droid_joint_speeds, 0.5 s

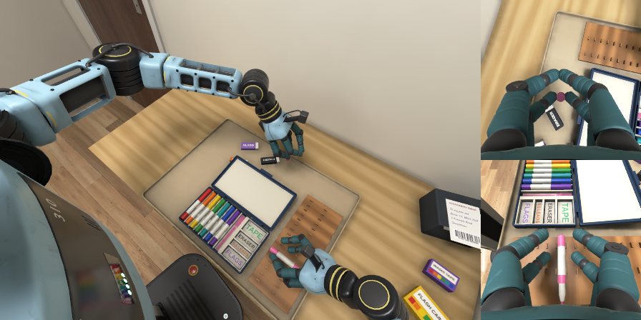R joints 53 69 -84 109 122 -50 4, 368 -147 839, -11 75 -66, 99 15 0, 31, tips 19 -23 131, 19 23 131, -19 23 131, -19 -23 131. L joints 78 30 -90 81 -86 50 -113, 578 16 906, 22 -53 -82, -93 -37 0, 0, tips 19 4 131, 19 -9 131, -19 -13 131, -19 13 131. Torso joints 693. Base. Camera 225 -176 1431, 35 43 -83, 75 -67 -3

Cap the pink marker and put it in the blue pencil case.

[-0.04, -0.04, -0.01, -0.06, 0.00, 0.02, -0.05, 0.82, 0.000, 0.011, 0.000, 0.000, -0.012, 0.000, 0.000, -0.010, 0.000, 0.000, 0.011, 0.000, 0.00, 0.00, 0.00, 0.00, 0.00, 0.01, 0.00, 1.00, 0.000, 0.002, 0.001, 0.000, -0.003, 0.000, 0.000, 0.000, 0.000, 0.000, 0.000, 0.000, 0.000, 0.000, 0.000, 0.000]
